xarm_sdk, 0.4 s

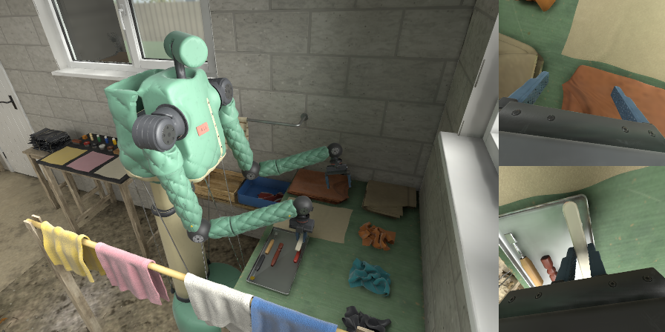R 581 36 867, 0 0 -100, 100 1 0, 21. L 684 470 912, 26 -33 -91, -97 -9 -25, 110. Base. Camera 836 -1029 1974, -37 77 -53, 92 40 -6
right.set_servo_cartesian([581.0, 35.7, 866.7, 179.9, 0.2, 90.8])
right.set_gripper_position(166)
left.set_servo_cartesian([683.6, 470.1, 912.5, -164.9, -19.9, -90.0])
left.set_gripper_position(850)
base.move(0.0, 0.0, 0.0)

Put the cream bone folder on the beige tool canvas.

right.set_servo_cartesian([596.0, 130.4, 867.3, 180.0, 0.0, 90.7])
right.set_gripper_position(145)
left.set_servo_cartesian([683.9, 469.6, 912.5, -164.9, -19.9, -90.0])
base.move(-0.1, 0.0, 0.0)
